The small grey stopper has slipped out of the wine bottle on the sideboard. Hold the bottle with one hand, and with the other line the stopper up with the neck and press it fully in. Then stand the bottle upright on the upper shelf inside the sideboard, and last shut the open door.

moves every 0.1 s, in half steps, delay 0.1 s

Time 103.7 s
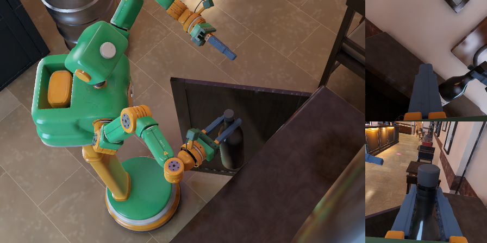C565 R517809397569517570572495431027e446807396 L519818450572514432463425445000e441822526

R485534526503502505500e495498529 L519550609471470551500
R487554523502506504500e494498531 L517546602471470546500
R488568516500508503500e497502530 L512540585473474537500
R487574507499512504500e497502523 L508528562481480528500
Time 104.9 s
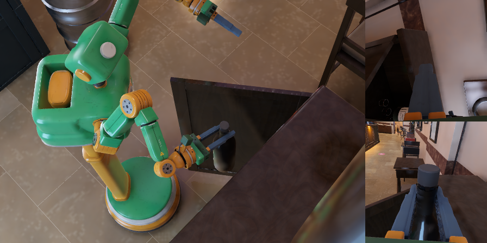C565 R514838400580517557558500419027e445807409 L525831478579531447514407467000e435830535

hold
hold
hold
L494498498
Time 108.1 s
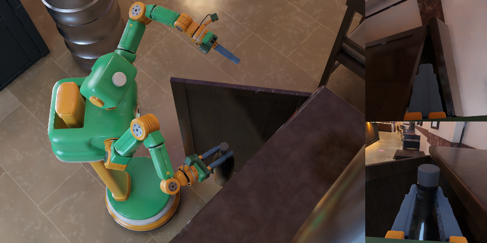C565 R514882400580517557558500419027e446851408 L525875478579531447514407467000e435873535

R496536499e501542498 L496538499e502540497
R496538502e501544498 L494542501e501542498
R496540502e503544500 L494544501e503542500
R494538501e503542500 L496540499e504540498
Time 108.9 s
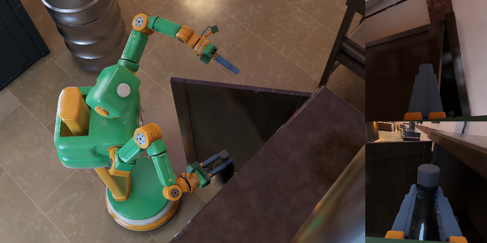C565 R514899400580517557558499419027e446866408 L525892477579531447514407467000e435889535

R496540502e501546498 L497544500e504544498
R494540501e503544500 L497542500e504544498
R496538499e501542498 L497540500e504542498
R496536499e501542498 L496540499e501540498
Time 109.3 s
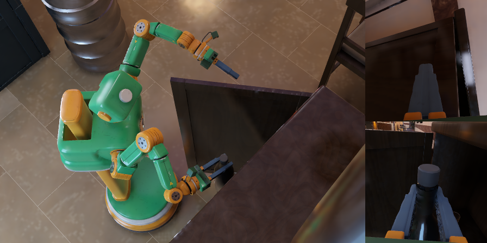C565 R513908400580517557558500419027e446875408 L525901478579531447514407467000e435898535

R497536500e503542500 L496540499e501540498
R496536502e503542500 L494538501e503540500
R496530502e500540500 L496532502e502538497
R496522499e494536501 L497526500e504534495
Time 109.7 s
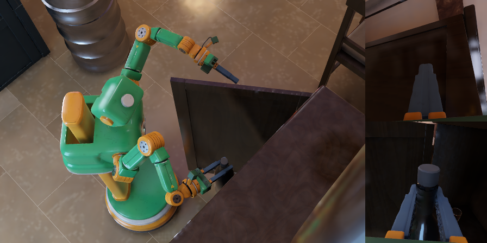C565 R514916400580517558558500419027e446884408 L525910478579531447514407467000e435906535

R496514499e498526499 L496516499e504522495
R496506499e501514498 L496508499
hold
hold
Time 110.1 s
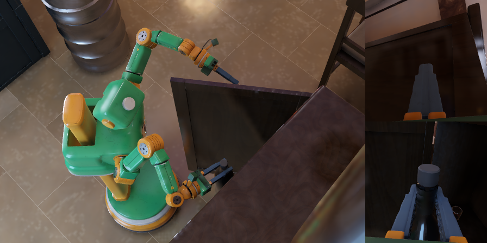C565 R514919400580517557558500419027e445889408 L525913478579531447514407467000e435912534

hold
R503500500
R511504499500504500500
R525510494500510500500
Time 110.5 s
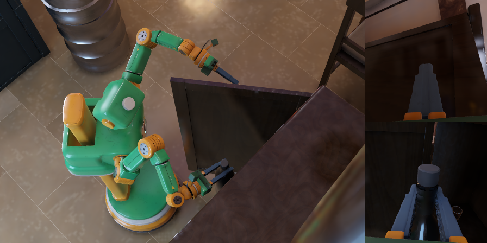C565 R515920400581517557558499418027e446890408 L525913478579531447514407467000e435912534

R537518491500514500500
R554526486500516500500 L496500499
R568534482502522501500
R578540478502526501500
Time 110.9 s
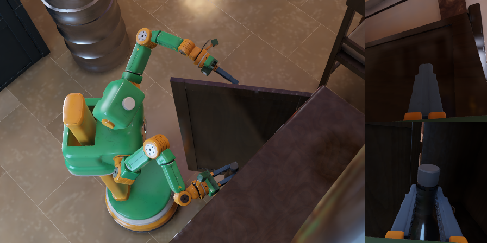C565 R525925398586516549550499413027e449893409 L525913478579531447514407467000e435912534

R584542477500528503500
R585542475500530503500e533540503
R583542476502530501500e531540499
R580540476502528501500
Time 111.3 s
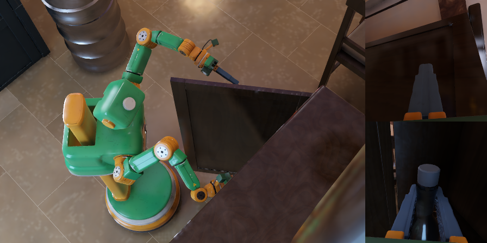C565 R544934393594517531531499405027e457901410 L525913478579531447514407467000e435912534

R580536479503524502500
R572530483502518501500
R560524486503514500500
R545518492503510500500
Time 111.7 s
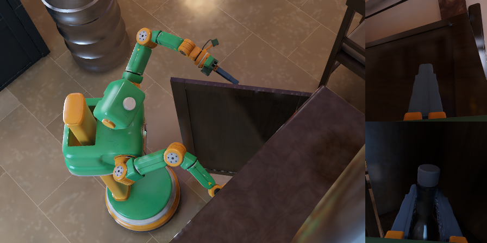C565 R561943389597517517517500401027e464912408 L525913478579531447514407467000e435912534

R529514495502506501500
R514512498
R503510500
R498508503
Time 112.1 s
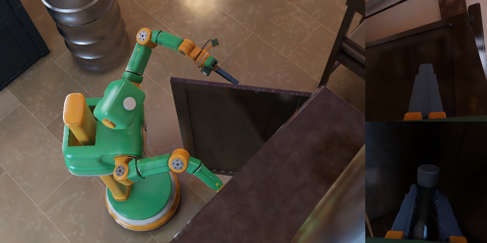C565 R568947388598517513513501401027e467919405 L525913478579531447514407467000e435912535

R496506502
R494504501
R497506500
R497506500
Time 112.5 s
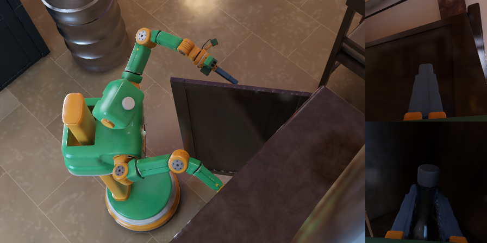C565 R568948388598516513513501401027e467920404 L524913478579530447514406467000e435912534

hold
hold
R497502500
R497500500500500500529
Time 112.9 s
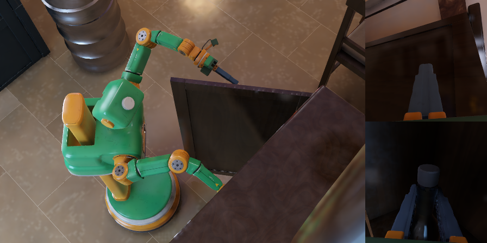C565 R568948388598516513513501401027e467920404 L524913478579530447514407467000e435912534

hold
hold
hold
R496498499
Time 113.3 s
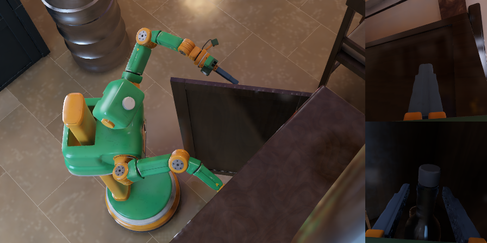C565 R568948388598516513513501401056e467920404 L525913478579530447514407467000e435912534

R487498497
R474496497e492478507
R453486499501498498500e486464515
R433476501501492496500
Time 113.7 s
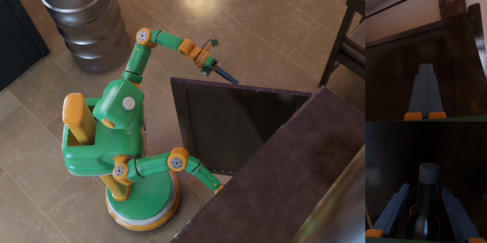C565 R564947388598516513513501401056e466918405 L525913478579531447514407467000e435912534

R416460510502484491500
R408444520502476484500
R405430530506468477500
R405422537508462473500e480460484
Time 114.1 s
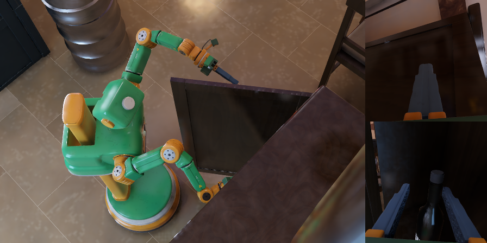C565 R547938391596508526526500403056e462909410 L525913478579530447514406468000e435912534

R405420537510462477500e477458477
R406418536509462482500e469450471
R413414531503466492500e456446478
R426408523496470505500e447448494
